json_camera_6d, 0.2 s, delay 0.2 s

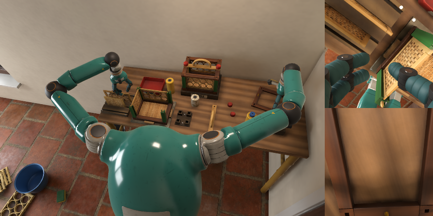R 649 -44 1246, 13 58 81, 52 -73 44, 126, tips 0 -101 126, 12 102 129, -12 102 129. L -219 -98 1253, 10 59 80, 94 -31 11, 23, tips 0 20 145, 12 -19 146, -12 -19 146. Base. Camera 1106, -13 -57 -81
{"right": {"position": [0.649, -0.044, 1.246], "rotation": [-0.846, -0.360, 0.393, 0.517, -0.734, 0.441], "gripper": 0.126, "thumb": [0.000, -0.101, 0.126], "index": [0.012, 0.102, 0.129], "middle": [-0.012, 0.102, 0.129]}, "left": {"position": [-0.219, -0.098, 1.253], "rotation": [-0.312, -0.749, 0.585, 0.945, -0.310, 0.107], "gripper": 0.023, "thumb": [0.000, 0.020, 0.145], "index": [0.012, -0.019, 0.146], "middle": [-0.012, -0.019, 0.146]}, "base": [0.000, 0.000, 0.000]}

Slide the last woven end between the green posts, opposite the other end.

{"right": {"position": [0.649, -0.044, 1.246], "rotation": [-0.846, -0.360, 0.393, 0.517, -0.734, 0.441], "gripper": 0.126, "thumb": [0.000, -0.101, 0.126], "index": [0.012, 0.101, 0.128], "middle": [-0.012, 0.101, 0.128]}, "left": {"position": [-0.283, -0.097, 1.271], "rotation": [-0.822, -0.394, 0.412, 0.556, -0.713, 0.427], "gripper": 0.023, "thumb": [0.000, 0.020, 0.145], "index": [0.012, -0.019, 0.146], "middle": [-0.012, -0.020, 0.146]}, "base": [0.000, 0.000, 0.000]}
